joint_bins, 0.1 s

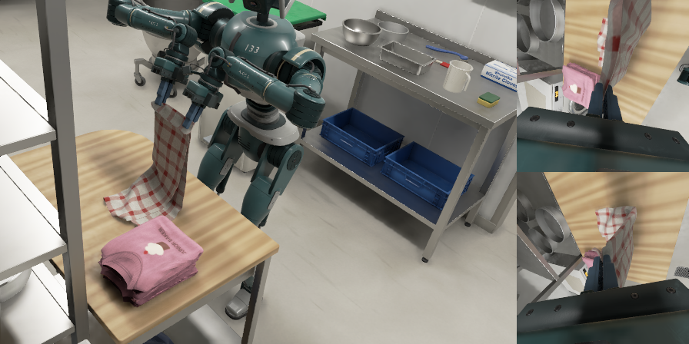R joints 101 25 -83 122 73 -88 5, 414 -5 1108, 50 18 -85, -86 1 -51, 4. L joints 105 43 -88 131 77 -91 -2, 410 126 1096, 49 0 -87, -87 0 -49, 4. Torso joints 424. Base. Camera 1255 1126 1892, -62 -52 -58, -71 69 14

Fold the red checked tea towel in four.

125 128 127 130 129 129 131 12 125 128 127 130 129 128 131 2 128 128 128 128
